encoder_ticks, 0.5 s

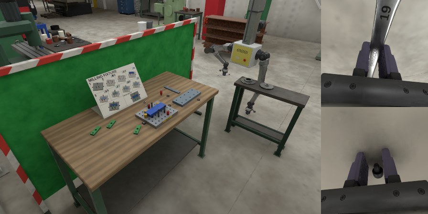R joints -4 14 -77 28 -3 -13 -6, 31 -254 14, 0 0 -100, -100 7 0, 27. L joints 20 75 -86 122 31 -52 44, 189 369 368, 0 0 -100, 42 91 0, 19. Torso joints 23. Base. Camera -2423 -1284 1739, 50 65 -57, 79 -62 -1
2005,2208,1175,2364,2017,1896,1977,27,2276,2900,1072,3439,2404,1453,2545,19,23,0,0,2048

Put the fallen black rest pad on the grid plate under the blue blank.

2005,2208,1177,2364,2015,1896,1978,0,2277,2900,1072,3440,2405,1452,2544,0,23,0,0,2048
